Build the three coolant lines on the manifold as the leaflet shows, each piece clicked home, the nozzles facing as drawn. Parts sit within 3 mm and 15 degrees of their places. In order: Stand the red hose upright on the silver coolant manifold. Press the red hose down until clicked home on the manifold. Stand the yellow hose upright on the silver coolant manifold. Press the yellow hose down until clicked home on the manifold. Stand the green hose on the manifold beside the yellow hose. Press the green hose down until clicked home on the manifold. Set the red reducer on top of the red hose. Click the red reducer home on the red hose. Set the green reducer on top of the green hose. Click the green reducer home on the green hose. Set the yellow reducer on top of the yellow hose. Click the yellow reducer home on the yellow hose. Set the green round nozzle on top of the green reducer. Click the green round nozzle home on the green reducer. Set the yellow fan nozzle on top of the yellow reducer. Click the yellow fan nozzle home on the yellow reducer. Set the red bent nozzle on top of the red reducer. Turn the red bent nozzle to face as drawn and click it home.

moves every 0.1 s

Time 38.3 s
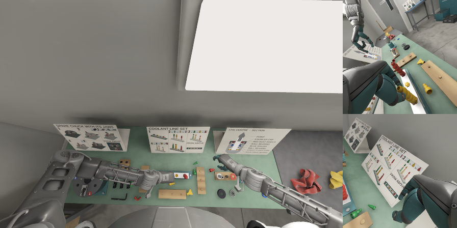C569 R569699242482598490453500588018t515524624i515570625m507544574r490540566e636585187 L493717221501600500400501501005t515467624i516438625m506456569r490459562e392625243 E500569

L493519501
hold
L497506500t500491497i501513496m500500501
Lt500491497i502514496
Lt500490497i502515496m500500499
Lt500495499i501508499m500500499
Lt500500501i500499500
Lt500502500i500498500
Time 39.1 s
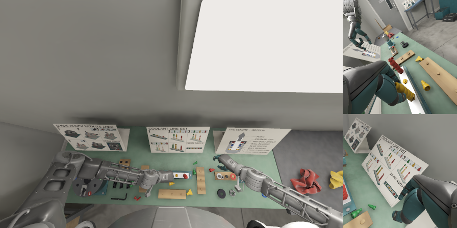C569 R570699242482598490453500588018t515524624i515570625m507544574r490540566e636585187 L492721221500600500400500501008t515467624i515433626m507456569r490459562e392626242 E500569

Lt500504500i500496500m500500501
Lt500512500i500491500m500500502r500500501
Li500491499m500500503r500501503
Li500497499m500500503
Lm500500504r500501503
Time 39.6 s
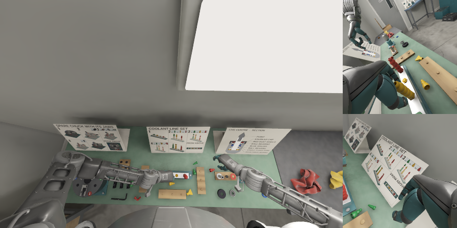C569 R570699242482598490453500588018t515524624i515570625m507544574r490540566e636585187 L491721221500600500400500501024t515478625i515423625m507457570r490459564e392626242 E500569

Li500503500m499500505
Lm499500505
Lm499499506
Li500501500
Lm500498505
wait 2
L502495497
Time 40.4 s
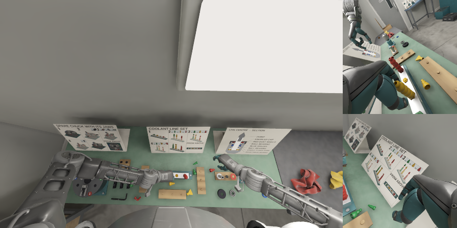C569 R569699242482598490453500588018t515524624i515570625m507544574r490540566e636585187 L491721221500600500400500500023t515479625i515426625m506457575r490460566e392626242 E500569

L504490497m500498503
L505486498
L504486501500500500500m500500499
L502490501m500500498
hold
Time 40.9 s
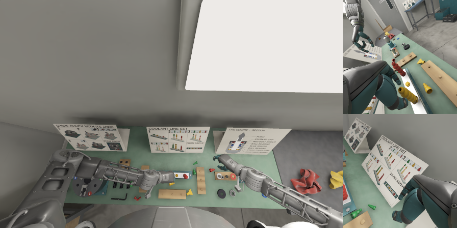C569 R570699242482598490453500588018t515523624i515570625m507544574r490540566e636585187 L493715221500600500400500501024t515479625i515426625m506456576r490460566e391624244 E500569

Lm500500498
Lm500501498
hold
L500501500t500494500i500505500
L500502500
Lt500494500i500505500
L501501500t500499500i500501500
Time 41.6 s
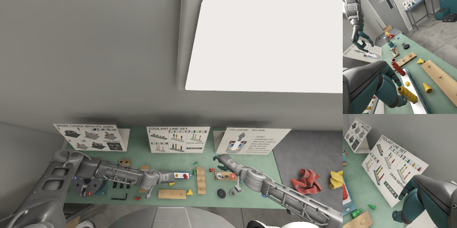C569 R570699242482598490453500588018t515524624i515570625m507544574r490540566e636585187 L493716221500600500400500500015t515474625i515431625m506457574r490460566e391624243 E500569

Lt501491498i501509498m500500499r500500499
Lt500499500i500503500m500499500r500500501
Lt500489497i501511497m500500499r500500499
Lt499498501i499501501m500500501r500500501
Li499502501
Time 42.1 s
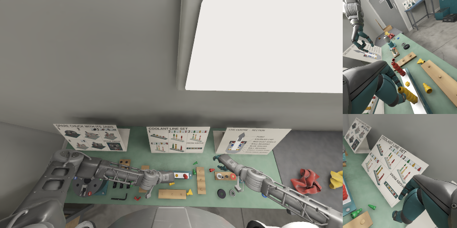C569 R569699242482598490453500588018t515524624i515570625m507544574r490540566e636585187 L493716221500600500400500500006t515468624i516438625m506457574r490460566e392624243 E500569

L500500499t500498499i500501500
Lt501486495i502513495m500500498r500500498
Lt503475489i505523489m500500497r500500497
L500500500t503474489i504524489
Lt503473489i502525489m500500497r500500497
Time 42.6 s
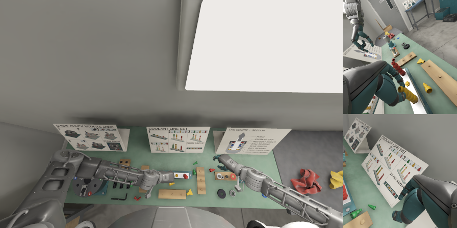C569 R570699242482598490453500588018t515524624i515570625m507544574r490540566e636585187 L493716221500600500400500500001t516465623i524442624m506457571r490460563e392625243 E500569

Lt503473488m500500497r500500497
Lt505476490i497520491m500500497
Lt509474489i501521490m500500497r500500497
Lt510473488i502523489m500500497
Lt511472488i504522490m500500497r500499497
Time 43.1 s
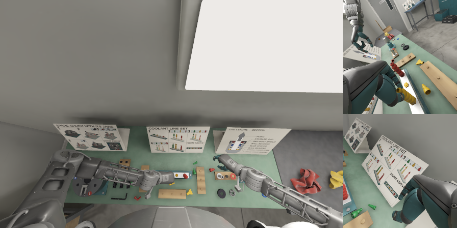C569 R570699242482598490453500588018t515524624i515570625m507544574r490540566e636585187 L493716220500600499400500501002t511466623i516442624m506456567r490460559e392624243 E500569

L500502505m500500497
L499505505
L498509502i502522489m500499498r500499498e503502501
L498512502
L497515502t505473488i502523489r500499499
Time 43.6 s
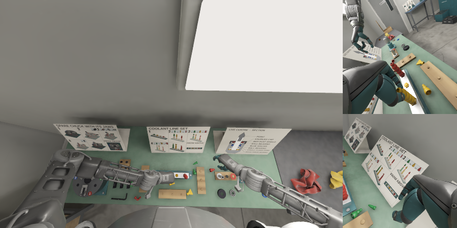C569 R569699242482598490453500588018t515524624i515570625m507544574r490540566e636585187 L493716220502600499400502501002t512466623i516442624m506456563r490458556e392625244 E500569

L496518504
L495520505
hold
hold
L496513505
L497507505
